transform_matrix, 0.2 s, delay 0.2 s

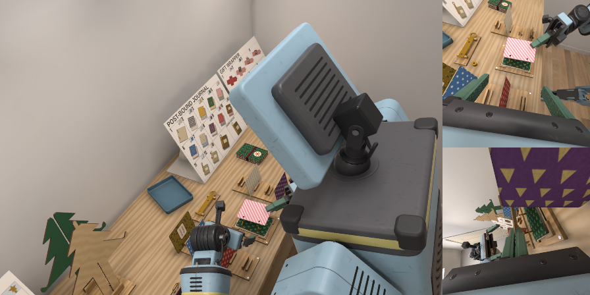R 321 -193 72, 69 69 -21, -10 -19 -98, 1. L 367 -15 130, 0 -70 -71, -100 0 1, 110. Base. Camera 21 598 1056, 40 -66 -64, -89 -46 -7
right matrix: 0.713 -0.103 0.693 0.321 -0.698 -0.195 0.689 -0.193 0.064 -0.975 -0.211 0.072; gripper: 0.001
left matrix: 0.006 -1.000 -0.004 0.367 -0.715 -0.002 -0.699 -0.015 0.699 0.007 -0.715 0.130; gripper: 0.110
base: 0.000 0.000 0.000

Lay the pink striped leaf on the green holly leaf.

right matrix: 0.712 -0.097 0.695 0.321 -0.699 -0.189 0.690 -0.186 0.064 -0.977 -0.202 0.066; gripper: 0.000
left matrix: 0.006 -1.000 -0.004 0.366 -0.715 -0.002 -0.699 -0.014 0.699 0.007 -0.715 0.130
